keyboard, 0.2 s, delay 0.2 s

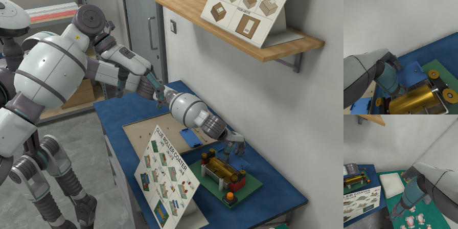R -125 473 809, 0 100 1, 93 0 -38, 119, tips 21 -14 152, 30 130 154, 6 130 155. L 234 1013 1124, -1 100 1, -79 0 -62, 59, tips 21 -18 153, 30 -97 154, 6 -98 155. Base. Camera 1118, -3 56 83, 100 6 0

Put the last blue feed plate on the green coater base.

L> a14 r12 w21 e1
